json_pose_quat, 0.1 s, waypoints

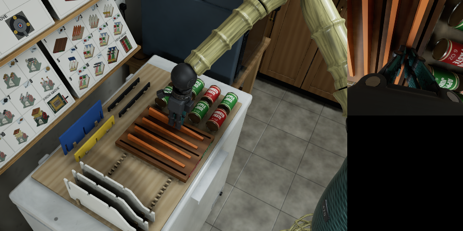R 668 -332 916, 6 1 -100, -39 -92 -4, 9. Camera 600 485 1884, 6 -66 -75, -99 -14 4
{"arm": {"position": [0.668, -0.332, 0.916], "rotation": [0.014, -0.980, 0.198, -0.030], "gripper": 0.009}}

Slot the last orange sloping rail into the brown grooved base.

{"arm": {"position": [0.668, -0.331, 0.910], "rotation": [0.016, -0.980, 0.198, -0.016], "gripper": 0.000}}
